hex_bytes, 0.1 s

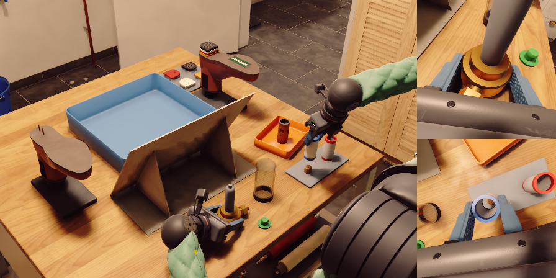R 312 856 1140, -21 92 32, 83 0 55, 35. L 61 972 940, 60 42 68, 75 0 -67, 68. Camera 993, 0 60 80, 100 -1 0

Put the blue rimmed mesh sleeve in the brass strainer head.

8597837128077FD7D2C6A80080080180080080079B
